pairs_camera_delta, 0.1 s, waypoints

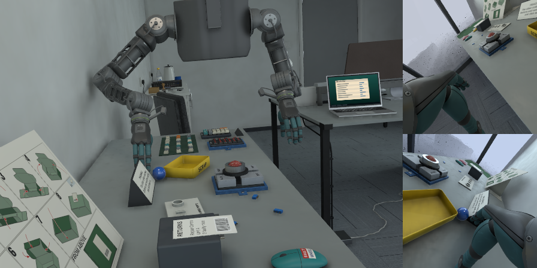R -181 100 1286, 8 97 21, 6 20 -98, 96, tips 15 -12 123, 21 106 124, 4 106 126, -13 107 122. L 311 12 1384, 8 97 21, -6 -20 98, 96, tips 15 12 123, 21 -106 124, 4 -106 125, -13 -107 122. Base. Camera 391, -8 -97 -21

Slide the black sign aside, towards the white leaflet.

R: position x=+0 y=+0 z=+0 middle middle_x=+0 middle_y=+2 middle_z=-1 | L: position x=+0 y=+0 z=+1 | base forward=+6 left=+0 turn_left=+0.0
